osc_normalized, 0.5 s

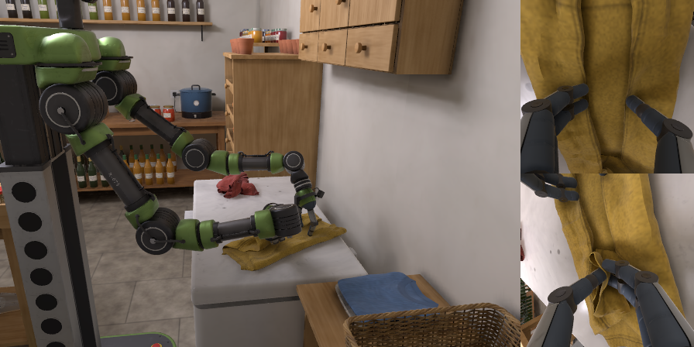R 600 -124 899, 10 56 -82, 28 -81 -52, 0, tips 0 -7 145, 12 2 147, -12 4 147. L 729 -29 871, 3 2 -100, 36 -93 -1, 50, tips 0 34 145, 12 -33 146, -12 -33 147. Base. Camera 392 -1189 1484, 14 94 -32, 99 -15 1

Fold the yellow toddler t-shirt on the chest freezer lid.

[0.077, -0.062, -0.048, 0.007, 0.003, -0.016, 1.00, 0.000, 0.000, 0.000, 0.000, 0.000, 0.000, 0.000, 0.000, 0.000, 0.000, -0.002, 0.000, 0.000, 0.000, 0.000, 0.21, 0.000, -0.009, 0.000, 0.000, 0.000, 0.000, 0.000, 0.000, 0.000, 0.000, 0.000, 0.000]
